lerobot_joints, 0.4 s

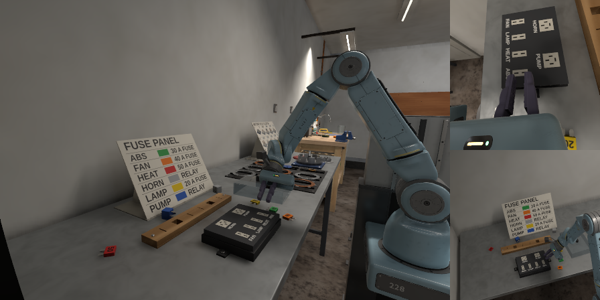R joints 94 26 9 125 52 64 16, 234 -402 80, 80 1 -60, 6 -100 6, 15. Torso joints 458. Base. Camera 842 -182 323, -85 -49 -16, -50 86 2
{"j1.pos": 94.3, "j2.pos": 26.1, "j3.pos": 8.9, "j4.pos": 124.7, "j5.pos": 52.4, "j6.pos": 63.5, "j7.pos": 15.5, "grip.pos": 21, "t1.pos": 457.7, "forward.pos": 0.0, "left.pos": 0.0, "turn_left.pos": 0.0}

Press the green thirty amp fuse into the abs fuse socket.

{"j1.pos": 90.0, "j2.pos": 21.8, "j3.pos": 6.2, "j4.pos": 122.5, "j5.pos": 33.4, "j6.pos": 56.0, "j7.pos": 12.8, "grip.pos": 56, "t1.pos": 457.7, "forward.pos": -0.1, "left.pos": 0.0, "turn_left.pos": 0.0}
